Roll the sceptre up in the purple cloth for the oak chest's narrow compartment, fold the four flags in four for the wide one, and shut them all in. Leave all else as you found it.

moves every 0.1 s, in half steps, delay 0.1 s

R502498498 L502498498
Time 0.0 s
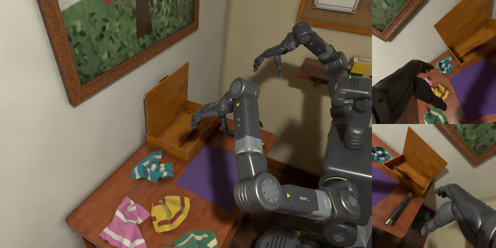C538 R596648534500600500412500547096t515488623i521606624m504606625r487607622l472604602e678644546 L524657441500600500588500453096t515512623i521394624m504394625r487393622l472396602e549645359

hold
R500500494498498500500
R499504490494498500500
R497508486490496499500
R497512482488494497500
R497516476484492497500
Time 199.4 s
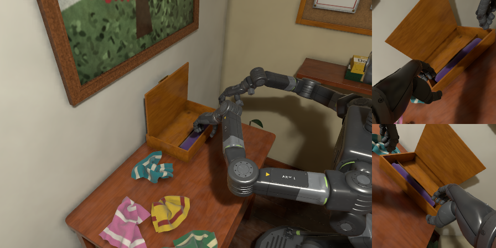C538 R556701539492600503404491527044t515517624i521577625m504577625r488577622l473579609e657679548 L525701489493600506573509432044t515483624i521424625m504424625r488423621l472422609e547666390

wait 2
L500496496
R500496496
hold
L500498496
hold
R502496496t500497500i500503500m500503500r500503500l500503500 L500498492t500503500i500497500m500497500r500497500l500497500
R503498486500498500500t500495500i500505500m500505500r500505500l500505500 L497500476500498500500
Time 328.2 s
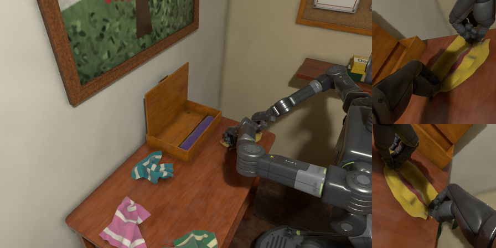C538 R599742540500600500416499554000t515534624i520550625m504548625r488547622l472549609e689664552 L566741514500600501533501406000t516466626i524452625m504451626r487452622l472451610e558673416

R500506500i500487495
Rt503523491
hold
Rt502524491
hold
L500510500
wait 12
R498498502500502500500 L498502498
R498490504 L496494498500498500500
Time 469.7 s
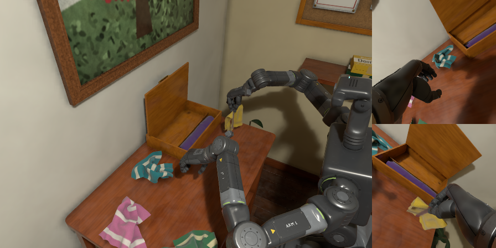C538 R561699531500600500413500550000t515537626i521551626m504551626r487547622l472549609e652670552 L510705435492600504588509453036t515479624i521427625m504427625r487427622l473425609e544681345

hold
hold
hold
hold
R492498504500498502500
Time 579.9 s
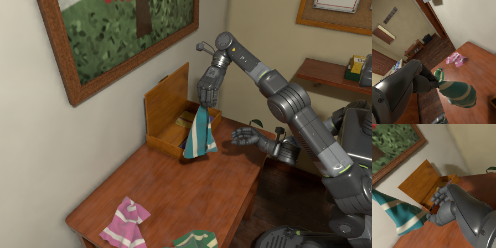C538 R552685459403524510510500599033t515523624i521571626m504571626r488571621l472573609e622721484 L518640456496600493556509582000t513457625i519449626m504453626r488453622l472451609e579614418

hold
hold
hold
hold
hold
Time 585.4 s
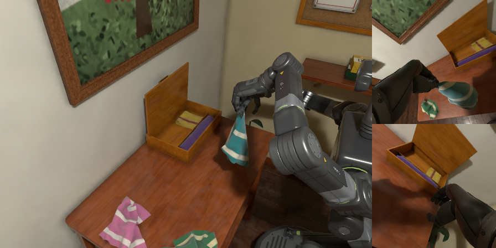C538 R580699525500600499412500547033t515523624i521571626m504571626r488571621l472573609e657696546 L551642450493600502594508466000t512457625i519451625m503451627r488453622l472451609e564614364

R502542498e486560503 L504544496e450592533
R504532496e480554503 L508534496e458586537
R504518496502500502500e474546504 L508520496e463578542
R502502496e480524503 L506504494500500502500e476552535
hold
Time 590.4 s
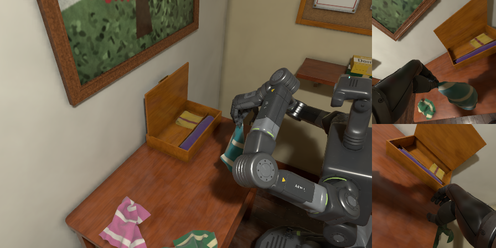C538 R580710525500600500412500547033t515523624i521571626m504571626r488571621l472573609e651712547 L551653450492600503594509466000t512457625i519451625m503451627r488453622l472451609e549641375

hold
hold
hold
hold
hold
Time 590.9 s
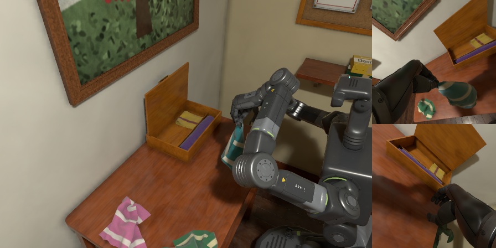C538 R580710525500600500412500547033t515523624i521571626m504571626r488571621l472573609e651712547 L551653450492600503594509466000t512457625i519451625m503451627r488453622l472451609e549641375

hold
hold
hold
hold
hold
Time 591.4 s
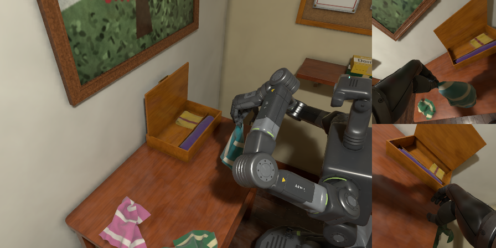C538 R580710525500600500412500547033t515523624i521571626m504571626r488571621l472573609e651712547 L551653450492600503594509466000t512457625i519451625m503451627r488453622l472451609e549641375

hold
hold
hold
hold
hold
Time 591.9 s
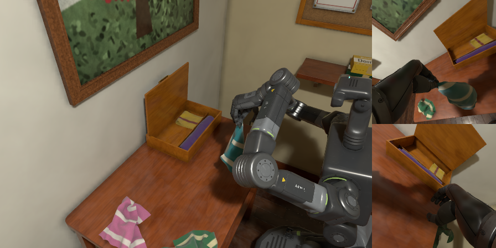C538 R580710525500600500412500547033t515523624i521571626m504571626r488571621l472573609e651712547 L551653450492600503594509466000t512457625i519451625m503451627r488453622l472451609e549641375

hold
hold
hold
hold
hold
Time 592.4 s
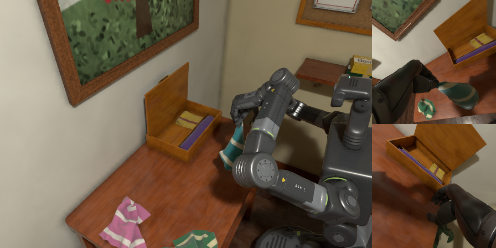C538 R580710525500600500412500547033t515523624i521571626m504571626r488571621l472573609e651712547 L551653450492600503594509466000t512457625i519451625m503451627r488453622l472451609e549641375

hold
hold
hold
hold
hold
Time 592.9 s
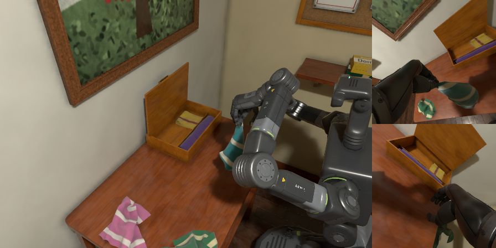C538 R580710525500600500412500547033t515523624i521571626m504571626r488571621l472573609e651712547 L551653450492600503594509466000t512457625i519451625m503451627r488453622l472451609e549641375

L504506496
L508514495e501498490
L514524493e505492480
L517530491e508488472
L515536489e506492474
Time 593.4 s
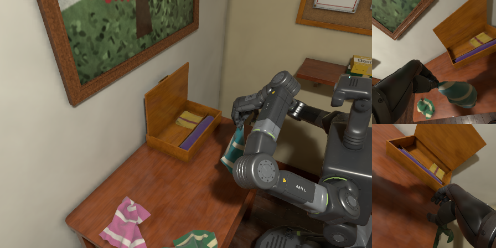C538 R580710525500600500412500547033t515523624i521571626m504571626r488571621l472573609e651712547 L553656449492600503594509466000t512457625i519451625m503451627r488453622l472451609e550640373

L511538489e506492472
L503538490500500498500e506496474
L496538492e506496472
L491538489e506498472
L489536489e499506476
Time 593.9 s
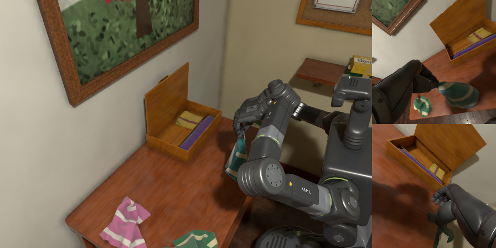C538 R580710525500600500412500547033t515523624i521571626m504571626r488571621l472573609e651712547 L554667447492600503594508466000t512457625i519451625m503451627r488453622l472451609e551639366

L485534489
L481532489502502502500
L477532489
L477530489
L477528489500500502500
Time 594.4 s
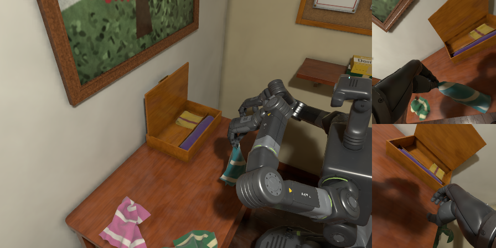C538 R580710525500600500412500547033t515523624i521571626m504571626r488571621l472573609e651712547 L550676445492600503593509465000t512457625i519451625m503451627r488453622l472451609e550643361

L477530489
L477530489502502502500
L475530488
L475528488500502502500
L477530489500502502500
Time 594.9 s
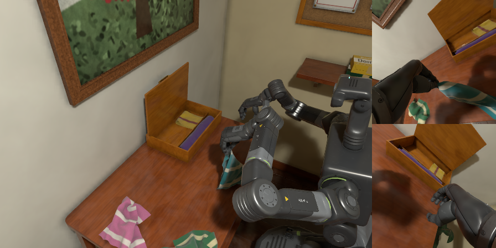C538 R580710525500600500412500547033t515523624i521571626m504571626r488571621l472573609e651712547 L543685442490599504593510465000t512457625i519451625m503451627r488453622l472451609e548649356

L477530489
L477528489502500502500
L477528489
L477530489500502502500
L477530489500502502500
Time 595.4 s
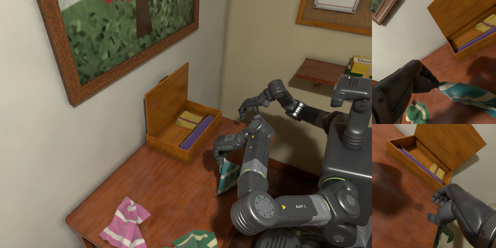C538 R580710525500600500412500547033t515523624i521571626m504571626r488571621l472573609e651712547 L536693440489599505593512464000t512457625i519451625m503451627r488453622l472451609e546656351

L477528491
L481522491502500502500
L486516493
L494508496
hold
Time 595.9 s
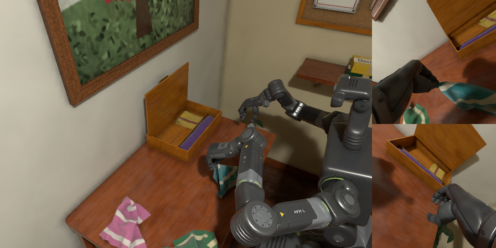C538 R580710525500600500412500547033t515523624i521571626m504571626r488571621l472573609e651712547 L530700438488599505592513463000t512457625i519451625m503451627r488453622l472451609e546661347

R502498500
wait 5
L504496500
hold
hold
hold
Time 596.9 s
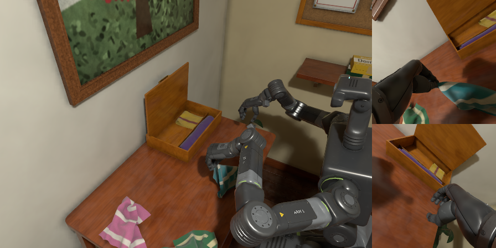C538 R580710525500600500412500547033t515523624i521571626m504571626r488571621l472573609e651712547 L530700438488599505592513463000t512457625i519451625m503451627r488453622l472451609e546661347

R501504486500504500500t500495500i500505500m500505500r500505500l500505500e500492502
R500512474500508500500t500489500i500511500m500511500r500511500l500511500e498486504
R497520458500512500500t500485500i500515500m500515500r500514500l501513500e490480503
R497526448500516500500r500511500e480478501
R496528442500518500500e472476498 L500498498
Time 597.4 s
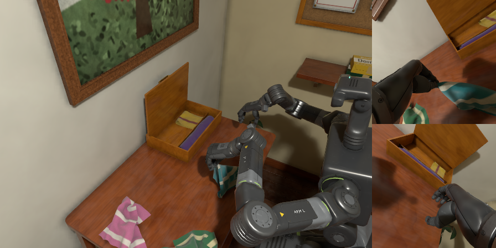C538 R579713519500600500415500553057t515511624i521583626m504583626r488583621l472585609e651710548 L530700438488599505592513463000t512457625i519451625m503451627r488453622l472451609e546661347

R496530442500518500500l500502500e466478496
R496530442500518500500r500501500e458476493
R498530442500518500500e455474489
R498528440498518500500e453462489
R498524440498518500500e447446487
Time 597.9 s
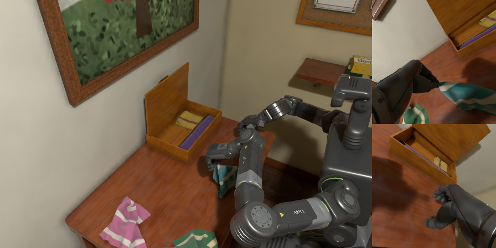C538 R578722504500600500425500566064t515507624i521586626m504586626r488587621l473589609e641704547 L530700438488599505592513463000t512457625i519451625m503451627r488453622l472451609e546661347

R500520438500518500500e441436482
R500516438500520498500e435434474
R502514438500520498500e434436464
R502514436498520500500e435442456
R502514438498520502500e437450450
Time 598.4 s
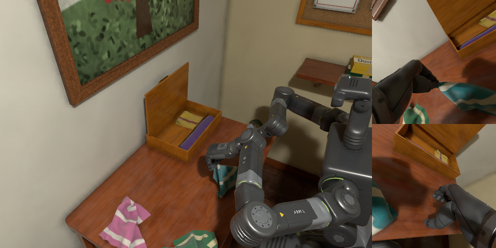C538 R578727487501600500438500578064t515507624i521586626m504586626r488587621l473589609e625688540 L530700438488599505592513463000t512457625i519451625m503451627r488453622l472451609e546661347

R502514440500520500500e439458446
R501510450500516500500e449468449
R502506462500512500500e464476462
R503504480e483486481
hold
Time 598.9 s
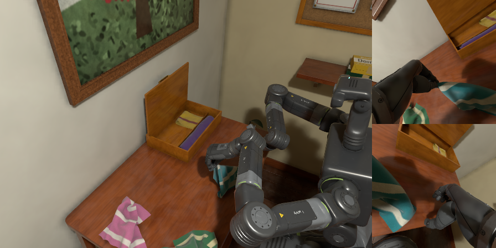C538 R578731474500600500450500587064t515507624i521586626m504586626r488587621l473589609e611678528 L530700437488599505592513463000t512457625i519451625m503451627r488453622l472451609e546661347

hold
hold
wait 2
R502498502
hold
R504498502
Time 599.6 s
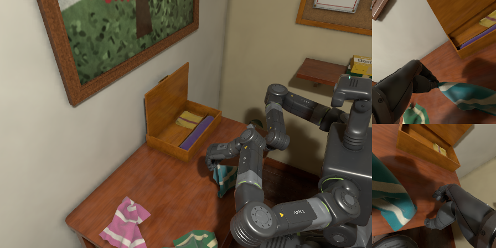C538 R578731474500600500450500587064t515507624i521586626m504586626r488587621l473589609e610677527 L530700437488599505592513463000t512457625i519451625m503451627r488453622l472451609e546661347

hold
hold
hold
R496498496500504500500t500505500i500496500m500495500r500495500l500496500e494494494
R491500487500506500500l500491500e487486483
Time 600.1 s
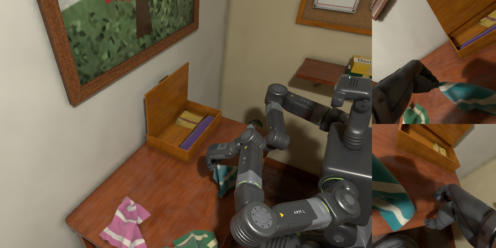C538 R578731474500600500450500587064t515507624i521586626m504586626r488587621l473589609e611677527 L530700437488599505592513463000t512457625i519451625m503451627r488453622l472451609e546661347

R483502479500510500500t500505500i500496500m500495500r500495500l500495500e478476469
R480504475500514500500t500505500i500495500m500494500r500495500l500497499e474472462
R478504473500516500500t500504500i500495500l500499500e475470458
R478508475500514500500t500499500i500499500m500499500r500497500e477470456
R481516479500512502500t500506499i500497499m500498499e480476461
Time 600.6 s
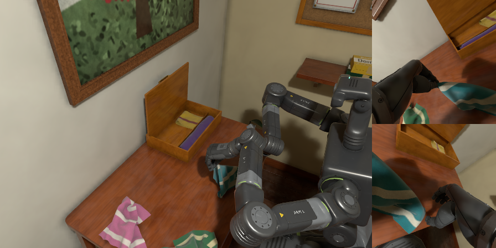C538 R572732468501600500460500592049t515515624i521579626m504578626r488579621l473581609e605671519 L530700437488599505592513463000t512457625i519451625m503451627r488453622l472451609e546661347

R487526485498510502500t500501500i500498500m500500499e486484471
R492532494t500506500i500497500m500498500e491486479
R498534498500502500500t500500501i500499500m499500500e493498488
R500526500e494508494
R502520500t500498500i500501500m500501500
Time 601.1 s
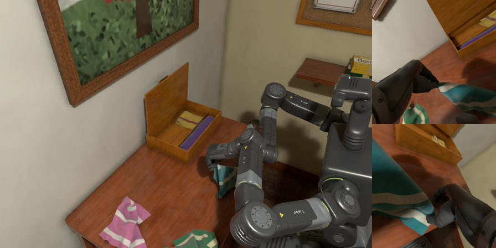C538 R569740465500600500466500594044t515518625i521576625m504577625r488578621l473580610e601667512 L530700437488599505592513463000t512457625i519451625m503451627r488453622l472451609e546661347

R504510500
hold
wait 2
Rt500502500i500497500m500497500r500497500l500499500
Rt500504500i500495500m500495500r500495500l500497500
Rm500495500
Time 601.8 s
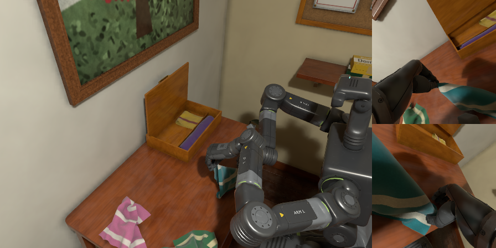C538 R569742465500600500466500594045t515517624i521577625m504577625r488578621l473580610e601668511 L530700437488599505592513463000t512457625i519451625m503451627r488453622l472451609e546661347

Rt500504500i500495500m500495500r500495500l500497500
Rt500504500i500495500m500495500r500495500l500497500
Rt500504500i500495500m500495500r500495500l500497500
Rt500504500i500495500m500495500r500495500l500497500
Rt500505500i500495500m500495500r500495500l500496500
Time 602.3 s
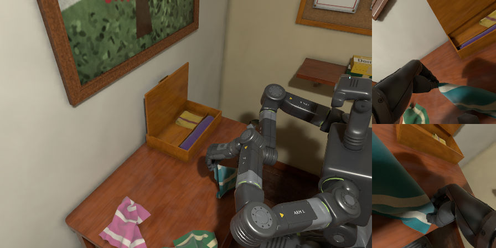C538 R569742465500600499466501594034t515520624i521569625m504569625r488570621l473575610e601668511 L530700437488599505592513463000t512457625i519451625m503451627r488453622l472451609e546661347

Rt500505500i500495500m500495500r500495500
Rt500505500i500495500m500495500r500495500l500496500
R502502502t500506500i500495500m500495500r500495500l500495500
Rt500506500i500495500m500495500r500495500
Rt500506500i500495500m500495500r500495500l500495500
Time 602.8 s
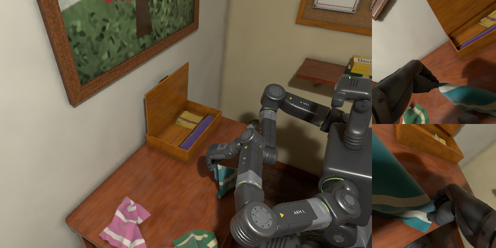C538 R569742465500600499466501594022t515524625i521561625m504561625r488562621l472570610e601668511 L530700437488599505592513463000t512457625i519451625m503451627r488453622l472451609e546661347

Rt501507500i500495500m500495500r500495500l500494500
Rt501507500i500495500m500495500r500495500l500494500
Rt501508500i500494500m500494500r500495500l500494500
Rt500508500i500494500m500494500r500495500l500494500
Rt500508499i500494499m500494499r500495500l500494500
